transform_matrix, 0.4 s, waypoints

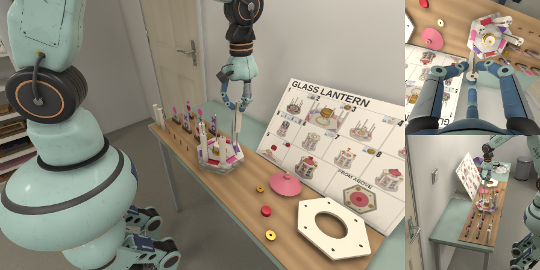R 407 -160 242, 0 0 -100, 24 97 0, 17, tips 0 -16 146, 15 8 145, -14 7 146. Base. Camera 28 -536 513, 44 69 -58, 81 -58 -7
matrix: -0.970 0.242 -0.001 0.407 0.242 0.970 -0.003 -0.160 0.000 -0.003 -1.000 0.242; gripper: 0.017; thumb: 0.000 -0.016 0.146; index: 0.015 0.008 0.145; middle: -0.014 0.007 0.146
base: 0.000 0.000 0.000

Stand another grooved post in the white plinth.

matrix: -0.970 0.242 0.000 0.407 0.242 0.970 -0.004 -0.158 -0.001 -0.004 -1.000 0.186; gripper: 0.002; thumb: 0.000 -0.008 0.142; index: 0.004 0.002 0.140; middle: -0.004 0.001 0.140
